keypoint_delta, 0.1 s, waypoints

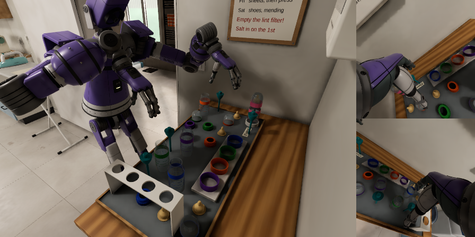R -124 309 577, 0 100 0, 79 0 -61, 96, tips 15 -12 123, 21 106 124, 4 106 125, -13 107 122. L 188 314 782, 0 100 0, -79 0 61, 96, tips 15 12 123, 21 -106 124, 4 -106 125, -13 -107 122. Base. Camera 1477, -1 53 85, 100 2 0

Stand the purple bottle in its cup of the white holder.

R500500499501501500501501500 L500500499500500500500501500 B551457526
